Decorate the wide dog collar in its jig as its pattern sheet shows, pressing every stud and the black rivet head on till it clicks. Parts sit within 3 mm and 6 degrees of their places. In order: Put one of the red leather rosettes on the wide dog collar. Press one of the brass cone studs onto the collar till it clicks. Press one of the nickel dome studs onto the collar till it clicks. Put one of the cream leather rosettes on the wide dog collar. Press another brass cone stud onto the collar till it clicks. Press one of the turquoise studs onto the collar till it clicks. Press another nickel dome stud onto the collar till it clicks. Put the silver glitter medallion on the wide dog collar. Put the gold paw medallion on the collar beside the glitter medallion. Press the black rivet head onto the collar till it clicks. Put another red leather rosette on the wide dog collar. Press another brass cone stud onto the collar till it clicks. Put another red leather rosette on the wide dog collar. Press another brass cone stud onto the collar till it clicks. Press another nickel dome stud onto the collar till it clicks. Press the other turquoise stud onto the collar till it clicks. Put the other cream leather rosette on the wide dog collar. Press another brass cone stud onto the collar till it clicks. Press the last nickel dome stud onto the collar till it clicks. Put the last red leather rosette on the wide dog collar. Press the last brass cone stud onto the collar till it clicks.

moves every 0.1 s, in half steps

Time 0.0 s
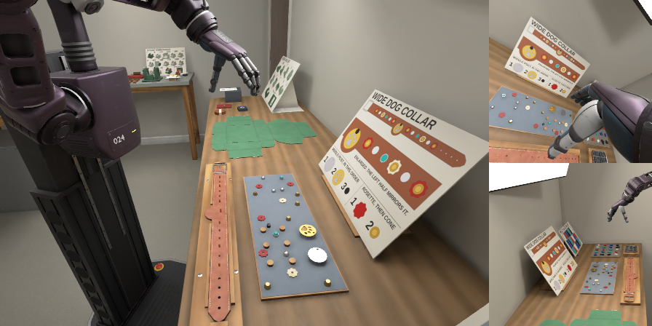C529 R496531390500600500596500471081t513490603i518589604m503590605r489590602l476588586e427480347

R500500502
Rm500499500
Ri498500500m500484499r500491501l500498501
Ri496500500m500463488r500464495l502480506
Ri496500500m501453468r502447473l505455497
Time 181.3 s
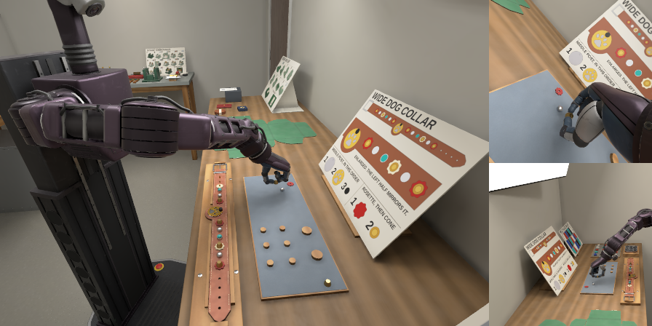C529 R520604408501600500596499526003t515527591i515549592m506537558r491535552l482533547e463537348

R385500522
R387500520498502502500e491498483
R387502522e495498490
R395504521e500504500
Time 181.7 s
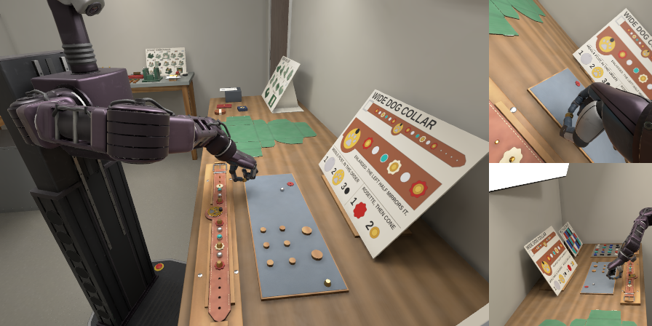C529 R497604412501600500597499525003t515527591i515549592m506537558r491535552l482533547e460537343

R407510518e502514504
R427516514e505514508
R451520512500500502500e509500517
R473514508e507492517
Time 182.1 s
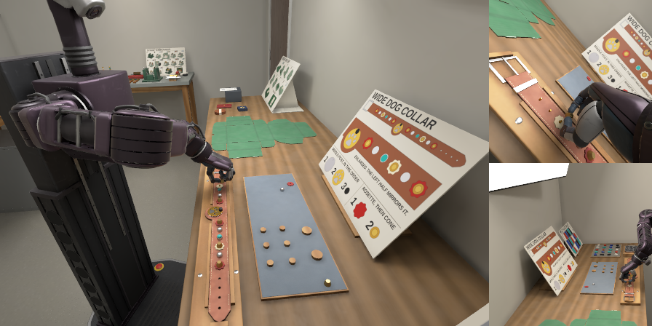C529 R482607415500600500597500525003t515527591i515549592m506537558r491535552l482533547e461539345

R488506505e505490510
hold
hold
hold
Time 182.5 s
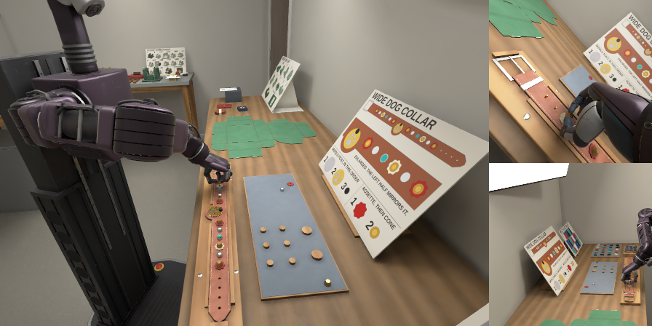C529 R481608415500600500597500525003t515527591i515549592m506537558r491535552l482533547e462537346

R500502502
R500504502
R500506500
R500506500
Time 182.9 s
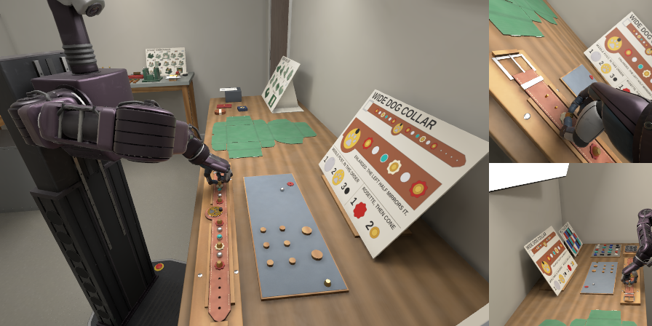C529 R481608415500600500597500525003t515527591i515549592m506537558r491535552l482533547e462538346

R500504502
R498504502
R498506502
R498506502
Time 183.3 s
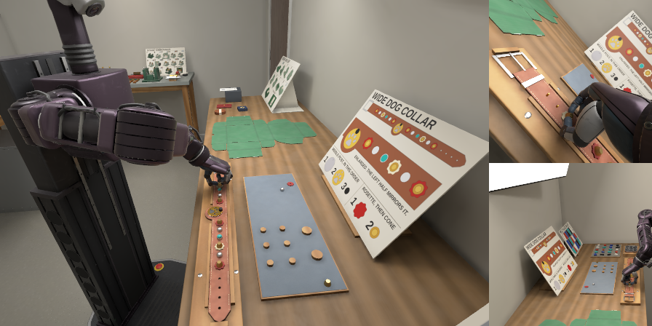C529 R481610415500600500597500525003t515527591i515549592m506537558r491535552l482533547e462539346

hold
R500502502
hold
hold
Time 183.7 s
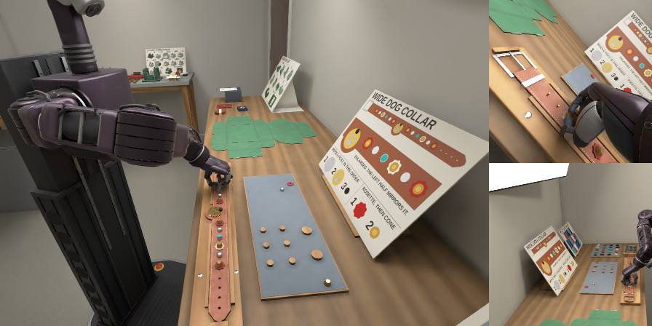C529 R481610415500600500597500525003t515527591i515548592m506537558r491535552l482533547e462539346

R500506502t501508497i502492496
R500510502t501515493i503487492m500500499r500500499l500501499
R498512500t503520489i504482487m500500498r500500498l500500498
R498516500m500500497l500500498
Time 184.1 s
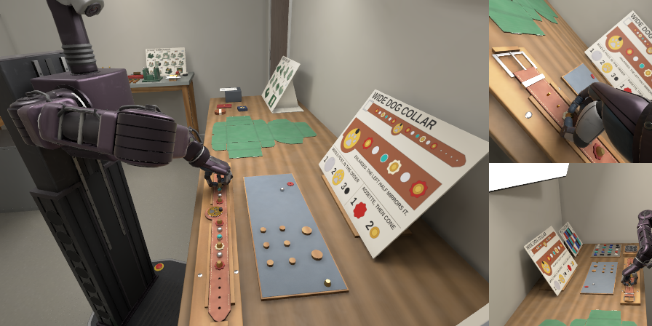C529 R481610415500600500597500525003t514527590i515548592m506537557r491535551l482534546e462540346

R500518500t503520489r500501498l500500498
R500520500m500500498r500501498
R498520500m500501498l500501499
hold
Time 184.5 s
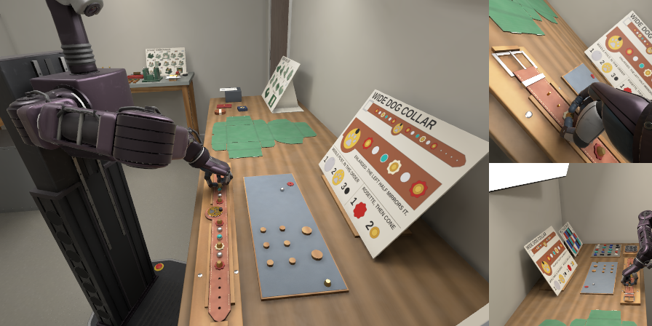C529 R481611415501600500597499525004t514527590i515549591m506537553r491535548l482534544e462540346

Rr500501498l500501499
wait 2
R498510500t501511495i502490495r500500501
R498502500t500499500i500499500
R498496500t500498500i500502500
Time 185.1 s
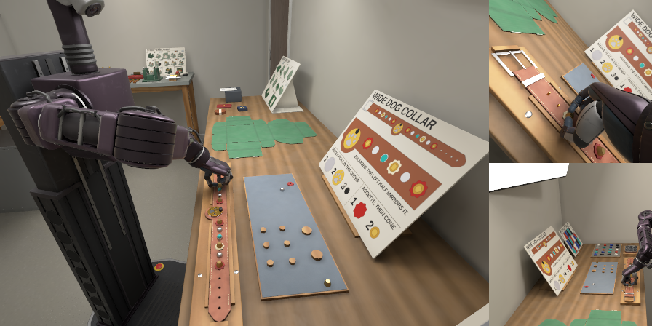C529 R481610415500600500597500525004t514527590i516548591m506538553r492536548l481535543e462540346

R498492500t499496501i499503500
R498482502t499497500
R502474502t500501500i499503500m500499503r500498502l500500501
R514474501m500499506r500499503l501498504e498470502
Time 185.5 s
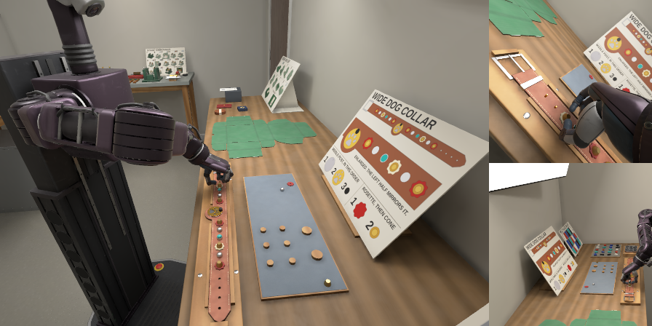C529 R481607415500600500597500525008t514524590i515552591m506537553r492536548l481535543e462538345

R530480499m500499506r500498505l500499503e498472502
R556490499m500500505r500499504l501499505
R582496497m500500504r500499504
R600498496r500500502l501499502
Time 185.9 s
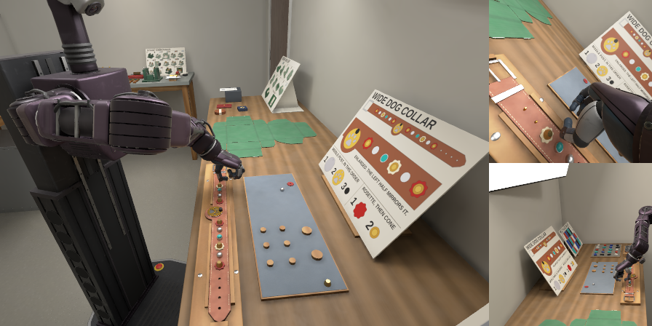C529 R492605414499600500597501525006t514526590i515553591m506536561r492534554l482533549e461534346

R606498495r500500502l500500501e507496517
R610500495l500500501e512498527
R608500493e515500533
R596508494
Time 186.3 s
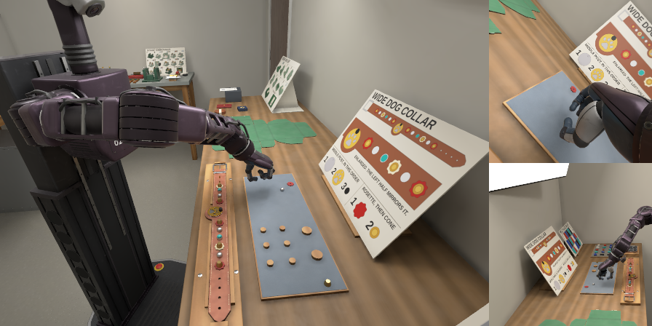C529 R515605412499600500597501525006t514526590i515553591m506536562r492534556l482533550e464533351

R580516497
R558524497
R536524499
R516516501
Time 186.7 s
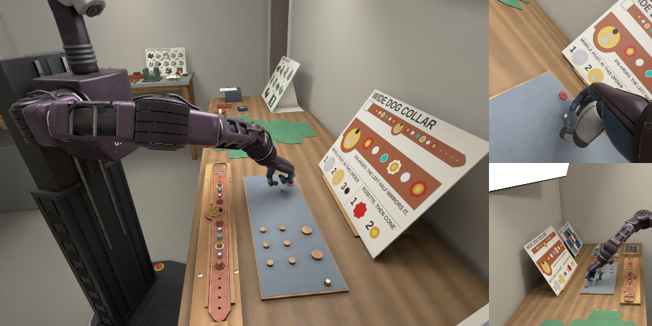C529 R528609411499600500597501525006t514526590i515553591m506536562r492534556l482533550e466538356

hold
hold
R498500502
hold
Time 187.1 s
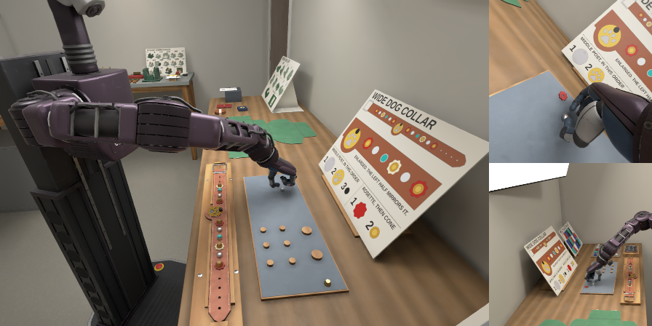C529 R528610411500600500597500525006t514526590i515553591m506536562r492534556l482533550e467539357

R500504502
R500508502
R500512502
R500514502
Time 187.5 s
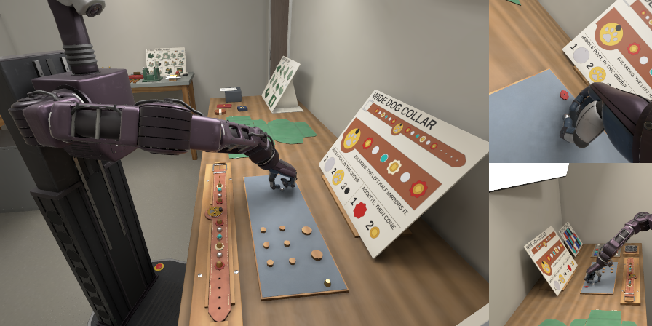C529 R529612411500600500597500525006t514526590i515553591m506536562r492534556l482533550e467540357

R498512502
R498508502
Rt500504500i500496500
R498500502500498498500
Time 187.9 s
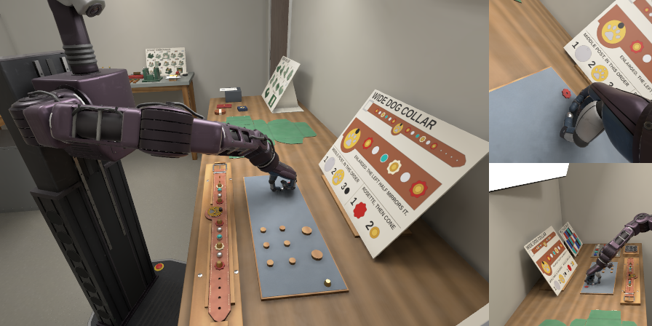C529 R529613411500600500597500525004t514528590i515551591m506536562r492534556l482533550e467542357

R498500502500496498500i500496500
Rt501500500i501495500
Ri501498499r500500499
Rt501501499m500500498r500500498l500500498
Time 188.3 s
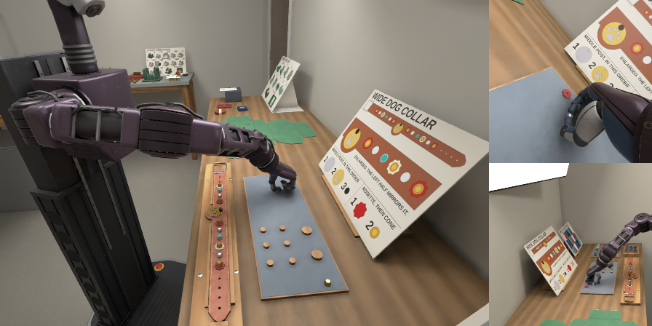C529 R529613411500600500596500527002t515528590i516549592m506536562r492534555l482533550e467542357

Rt500503499i500498499m500500497r500500497
hold
R498494502m500500498r500500498l500500498
R498486502m500500498r500501498
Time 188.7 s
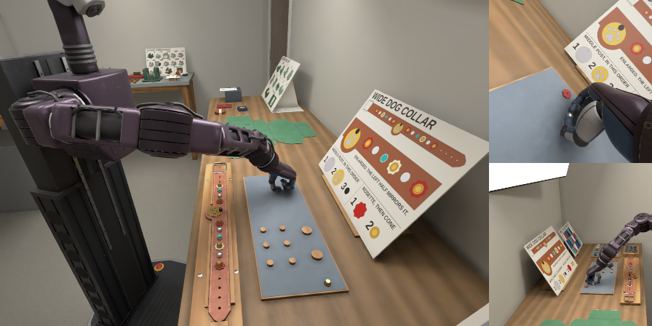C529 R529613411500600500596500527002t514528590i515549592m506536559r492534552l482533547e467542357

R494476502e498478496
R482466504e498468494
R463464509
R441466513
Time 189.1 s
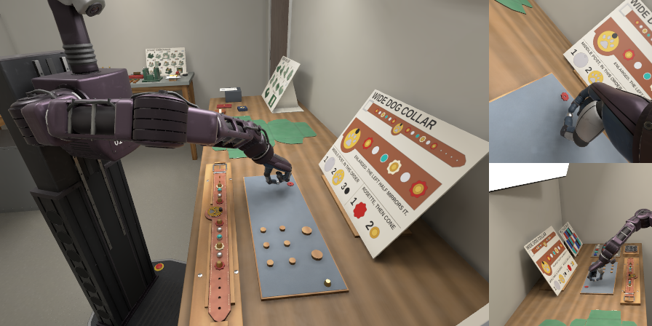C529 R524606412501600500596499527002t514528590i515549592m506536557r492535551l482533547e466536355

R423476517
R413488519500502502500
R408496522e493492487
R405500520e495494492
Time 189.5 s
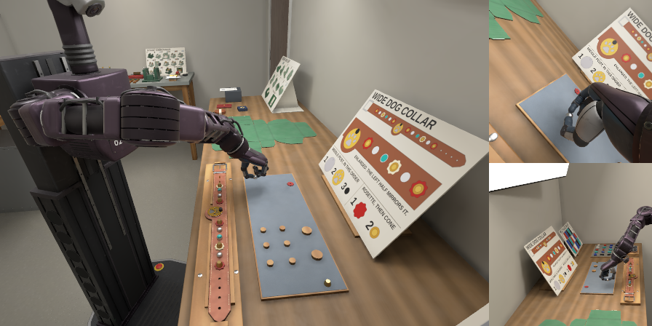C529 R506604416500600500597500526002t514528590i515549592m506536557r492535551l482533547e464533351

R405500520e498498496
R405500520498502500500e502504504
R413506519e505510510
R423512519e507516515
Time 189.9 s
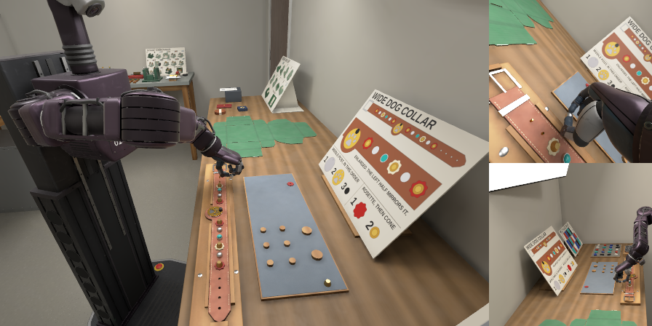C529 R488605420501600500597499525002t514528590i515549592m506536557r492535551l482533547e464534351

R441516515500500502500e507518513
R461518511e507518511
R476518506
R490510503
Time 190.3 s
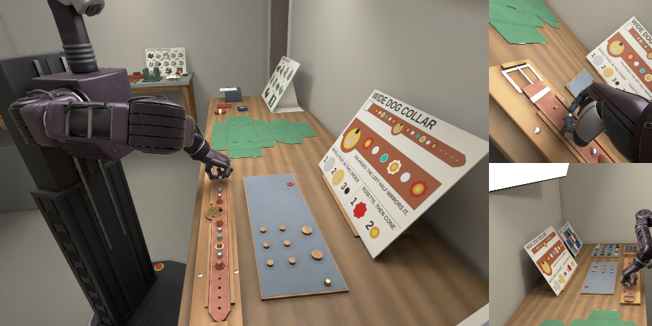C529 R481608421500600500597500525002t514528590i515549592m506536557r492535551l482533547e465538353

hold
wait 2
R498502502
R498504502
R498504502
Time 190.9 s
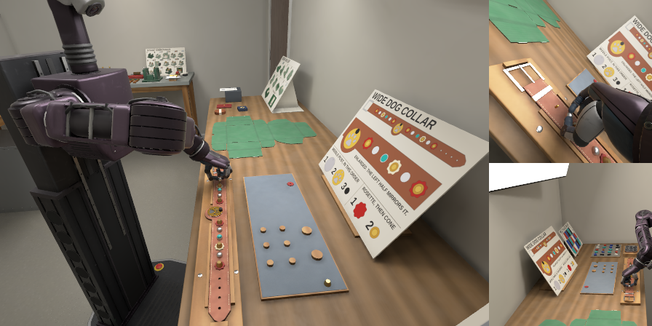C529 R480609421500600500597500525002t514528590i515549592m506536557r492535551l482533547e465538353

R498504502
R498504502
R498506502
R500506502
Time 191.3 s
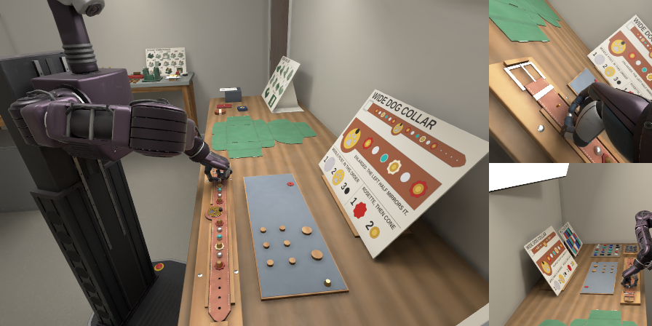C529 R480610421500600500597500525002t514528590i515549592m506536557r492535551l482533547e465539353

R500506502
hold
hold
R498506502t500504498i501495497
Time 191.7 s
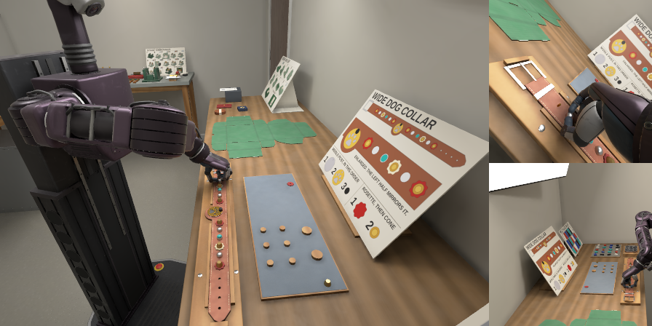C529 R480610421500600500597500525002t514528590i515549592m506536557r492535551l482533547e465540353

R498510502t501510495i502490494
R498512500t502517491i503485490m500501499r500500499l500501499
R498516500t503519490i504483489m500500498r500500498l501501498
R498518500m500500497
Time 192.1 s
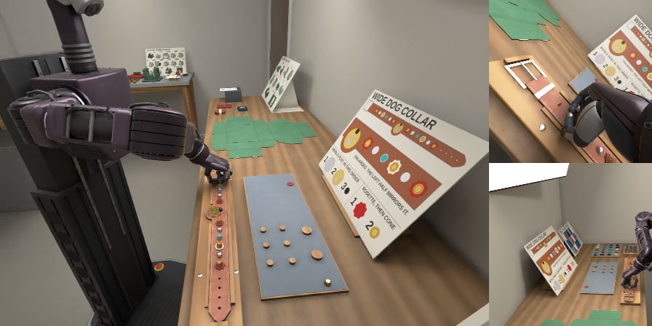C529 R480611421501600500597499525003t514528590i515549591m506537556r492535550l482534545e465541353

R500520500r500500498l500501498
R500520500t503519490m500500498r500501498
hold
hold
R500510500t502510496i502490496
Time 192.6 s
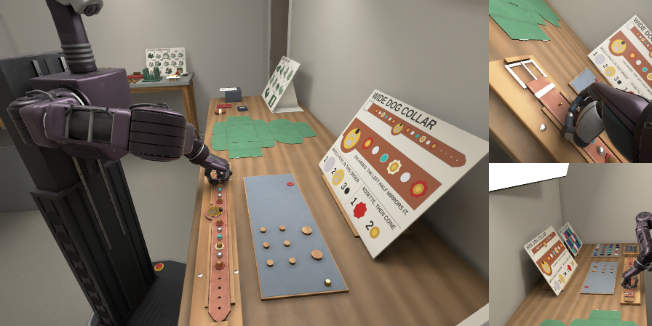C529 R480611421501600500597499525003t514528589i515549591m506537554r492535548l482535544e465541353

R500502500t500500501i500499500r500499501
R500496500t500498500i500502500
R498492502t499496501i499503500m500500501
R498482502
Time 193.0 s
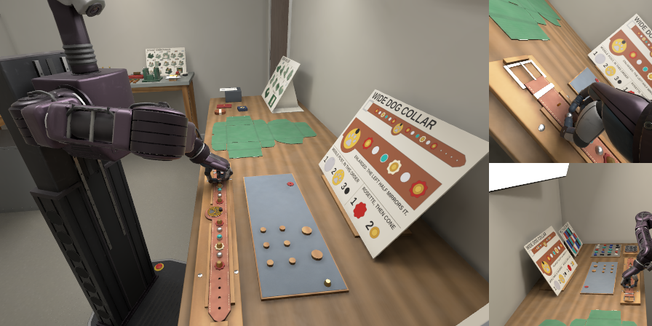C529 R480610421500600500597500525005t514526590i515551591m506537554r492534549l482535544e465540353

R500474502t500495500i499506500m500500503r500500502l500499502e498476502
R512472501i499506500m500500505r500500503l500499503e498468496
R528476502m500500505l500500503
R554486499500502500500m499500505l500500503
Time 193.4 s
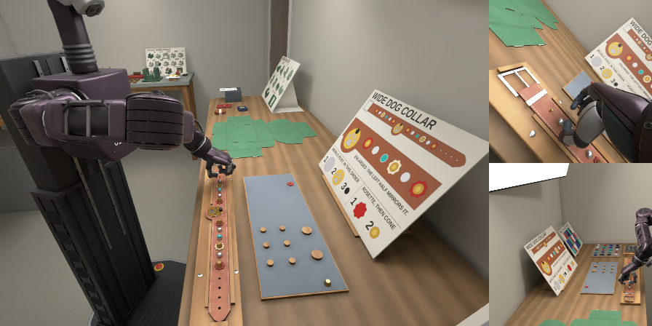C529 R483605421500600500597500525013t514522590i514557591m506536559r492534551l481534546e465535352

R576496500500504500500r500500502l500500501
R594500500500504500500t500500501l500500501e503494508
R602500499m500500501l500500501e505494516
R606500499500504498500r500499503l501499502e508500521
